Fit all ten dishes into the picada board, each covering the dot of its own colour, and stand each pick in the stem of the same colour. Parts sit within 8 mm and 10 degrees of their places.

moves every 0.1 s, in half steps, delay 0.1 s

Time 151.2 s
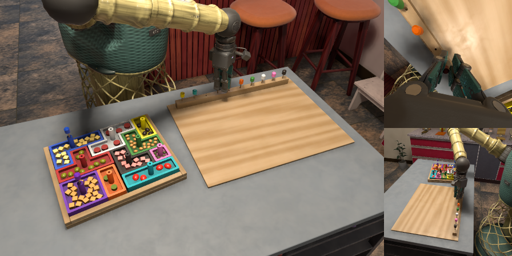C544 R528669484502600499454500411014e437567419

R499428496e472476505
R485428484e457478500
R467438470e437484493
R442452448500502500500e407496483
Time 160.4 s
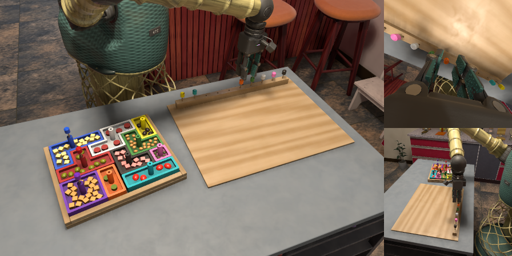C544 R548660490497600503416499445032e454561429

R500508500
hold
hold
hold
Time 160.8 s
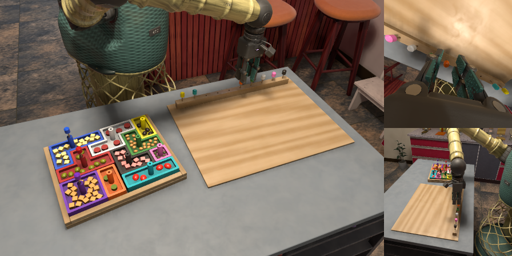C544 R548663490497600503416499445032e455562429

R500510500
R498522501
R498530501e509516496
R498530501500502500500e509518494
R498522501
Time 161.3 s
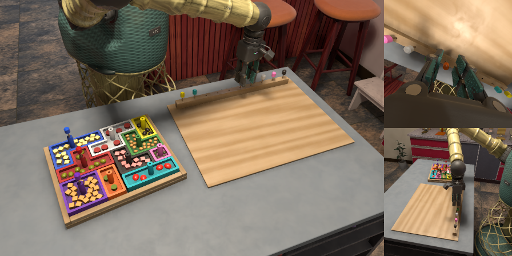C544 R548667490497600503416499445032e456564429

R500512500
hold
hold
hold
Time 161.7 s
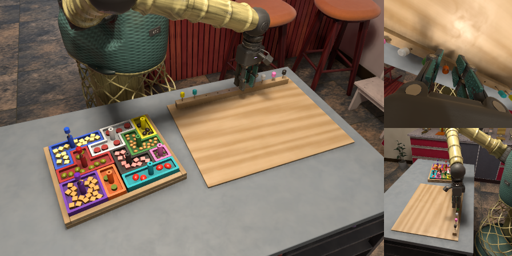C544 R548670490497600503416499446032e457565428

R500498500500500500474
hold
hold
hold
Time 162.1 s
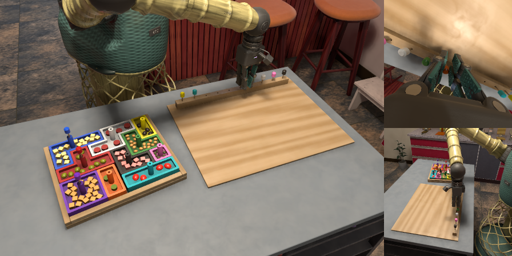C544 R548670490497600503416499446014e457565428

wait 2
R500486500
R500470500
R500444500e485478506
R497426499e475474503
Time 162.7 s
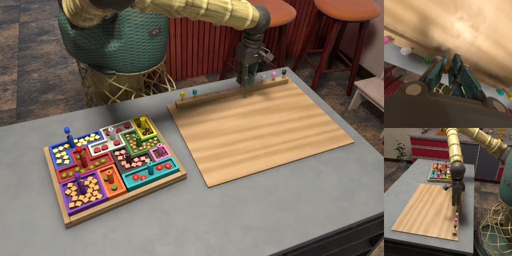C544 R548667490497600503416499446014e456564429

R485426484e460474497
R470436467501498502500e445478487
R448450441501496502500e421488474
R432462422500496500500e400498465
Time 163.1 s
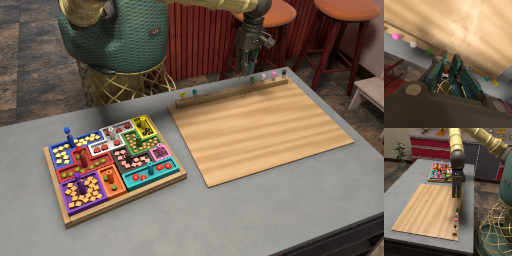C544 R545652487497600503416499446014e448558428

R418476408498494501500e384512458
R411484400498490501500e378520458
R410492398498488501500e375526462
R410496398498488501500e378530469
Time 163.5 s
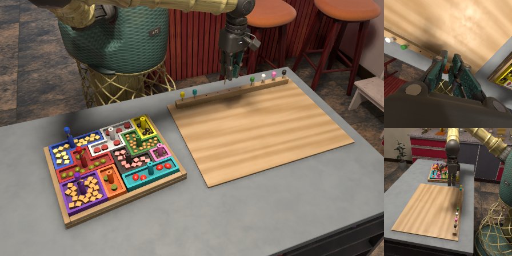C544 R529646468498600503419500441014e423560419

R410500398498490501500e380536475
R410502398498490501500e380542479
R410502398498490501500e382544485
R410500398498488501500e385548492
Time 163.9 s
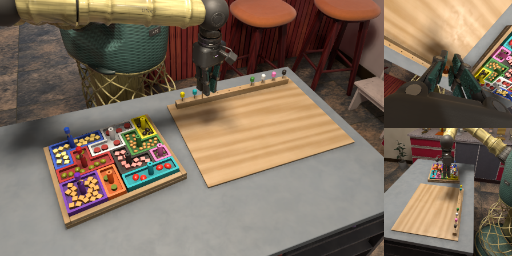C544 R509646446498600503424500435014e396568413

R410500398498488501500e389550497
R410500398496488501500e395552501
R410500398496490501500e399552506
R409500396498490501500e403556511
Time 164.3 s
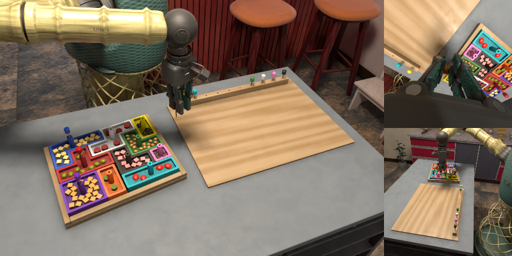C544 R490646425499600502430501428014e372579412

R410502398498490501500e411554514
R410504398498490501500e421552517
R410504398496490501500e428550518
R413506401496492501500e436552517
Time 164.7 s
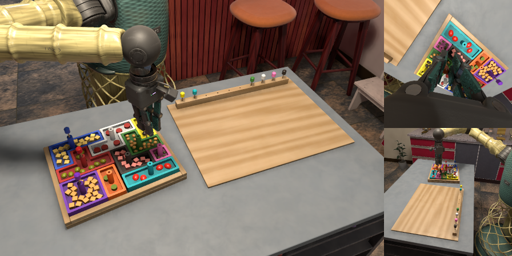C544 R471646403499600502436501423014e352591415

R425512414
R440516431498498501500
R460518454
R476516473
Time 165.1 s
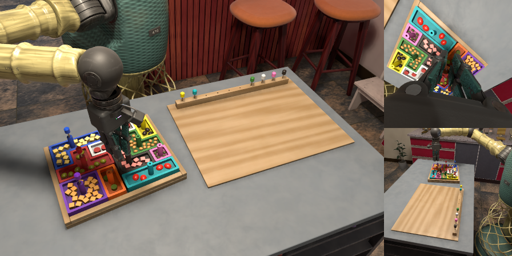C544 R455649385500600501439501421014e340601418

R491510488
R499506496
hold
hold
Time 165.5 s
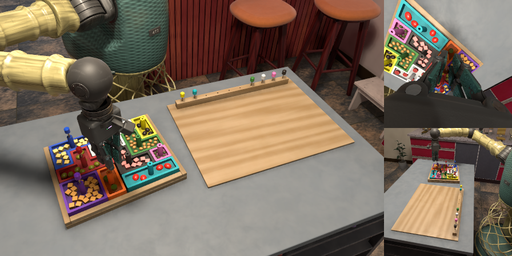C544 R451652381499600501439500421014e338603419

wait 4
R501500502
R501502504496500501500
R500506504
R501508502
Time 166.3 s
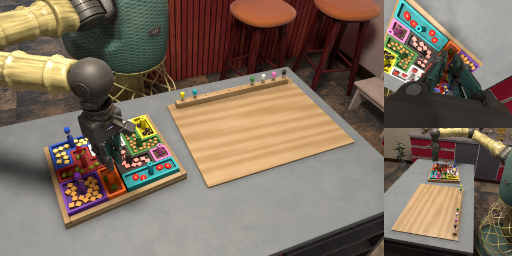C544 R451652381499600499439499421014e338603419

R500510500
R500510500
R501508502
R501508502
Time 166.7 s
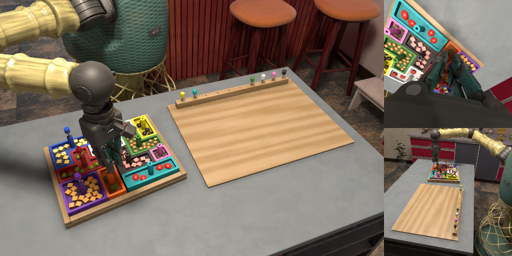C544 R451654381499600499439498421014e338604419

R501510502
R501510502
R501508502
R501508502
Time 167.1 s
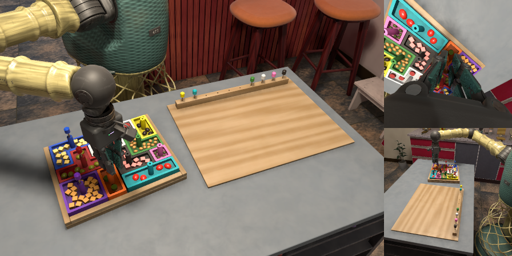C544 R451657381499600499439498421014e338604419

R501510502
R500510500
R500508500
R501506502
